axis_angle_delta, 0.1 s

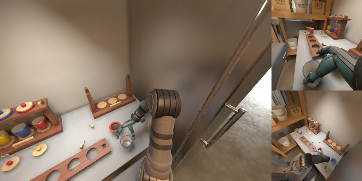R 306 -9 105, -52 38 -77, 60 80 0, 81, tips 13 -9 104, 20 88 104, 5 88 105. Base. Camera 12 112 711, 66 -42 -62, -54 -84 0

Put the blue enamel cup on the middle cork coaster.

position: -0.1 0.0 -1.7; rotation: -0.03 -0.06 1.00 0.5; thumb: 0.0 0.0 0.0; index: 0.0 0.1 0.0; middle: 0.0 0.0 0.0
base: 0.0 0.0 0.0
